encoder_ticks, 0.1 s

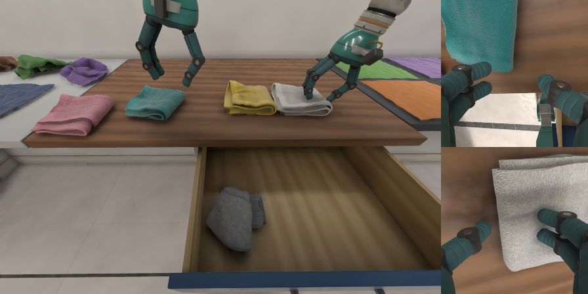R joints 66 41 -41 50 75 -86 -72, 599 -277 833, 1 22 -97, 7 97 22, 47, tips 0 -33 145, 12 31 147, -12 31 146. L joints 92 34 -79 75 -98 92 -43, 535 104 910, 4 21 -98, -21 -95 -22, 47, tips 0 33 145, 12 -32 146, -12 -32 146. Torso joints 480. Base. Head 0 45. Camera 189 0 1037, 71 0 -71, 0 -100 0
2800,2517,1584,2616,2898,1074,1225,47,0,-33,145,12,31,147,-12,31,146,3097,2433,1145,2897,935,3091,1562,47,0,33,145,12,-32,146,-12,-32,146,480,0,0,2048,2049,2560

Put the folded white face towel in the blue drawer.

2798,2512,1583,2607,2896,1079,1221,47,0,-33,145,12,32,147,-12,31,146,3094,2430,1141,2850,926,3074,1511,48,0,33,146,12,-31,146,-12,-32,147,480,0,0,2048,2049,2560
